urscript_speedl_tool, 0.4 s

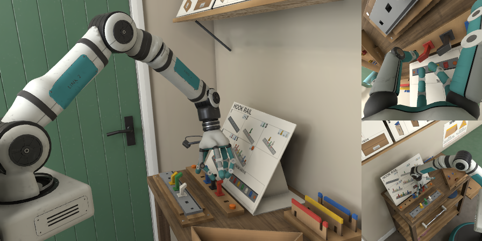R 95 458 1053, 10 95 -29, 95 0 31, 32, tips 0 -24 146, 112 -37 130, 14 19 147, -14 20 147, -112 -36 130. Base. Camera 548, -2 24 97, 100 7 0

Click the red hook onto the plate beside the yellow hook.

speedl(in_tool([0.012, -0.001, 0.042, 0.00, 0.00, 0.00]), a=5)
rq_move(227)
set_thumb([0.000, 0.013, 0.003])
set_index([0.000, 0.000, 0.000])
set_middle([-0.008, -0.012, 0.000])
set_ring([0.008, -0.011, 0.000])
set_little([0.000, 0.000, 0.000])
set_base([0.000, 0.000, 0.000])
